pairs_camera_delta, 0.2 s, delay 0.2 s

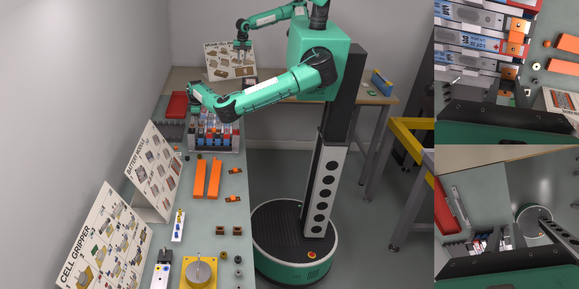R 152 -525 2091, 0 84 55, 100 2 -3, 26. L -111 -113 1814, -2 83 55, -2 55 -83, 30. Base. Camera 1056, 1 -84 -55

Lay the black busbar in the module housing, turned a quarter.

R: position x=+0 y=+0 z=+0 | L: position x=-1 y=+4 z=+1 rotation rx=+0.1 ry=+0.1 rz=+0.3 grip=-13 | base forward=+0 left=+0 turn_left=+0.0
